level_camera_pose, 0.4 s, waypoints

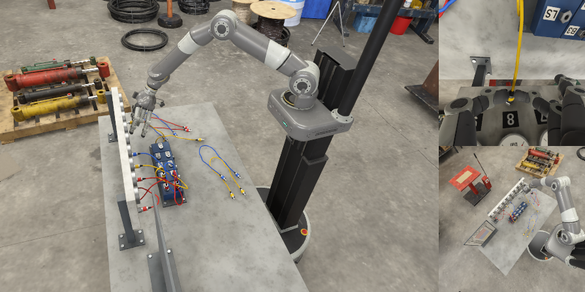R -351 983 1165, -45 84 -31, 40 -12 -91, 8, tips 0 -17 157, 30 94 177, 0 14 161, -30 94 177. Base. Camera 1989, 5 69 72, 100 -8 0
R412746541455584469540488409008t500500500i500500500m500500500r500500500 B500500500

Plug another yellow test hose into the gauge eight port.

R411746540455584469540488409000t500510494i500500499m500483490
